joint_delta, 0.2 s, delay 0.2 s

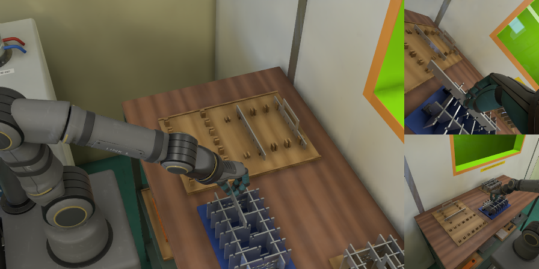R joints 0 -21 -19 136 16 27 -33, 395 -72 123, 6 1 -100, 100 2 6, 0, tips 13 34 104, 18 46 105, 4 45 105. Torso joints 492. Base. Camera 116 -702 1015, 22 65 -72, 95 -32 0

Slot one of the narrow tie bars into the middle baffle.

R472486299502553540281501t501511496i499494498m499496498 B500500500
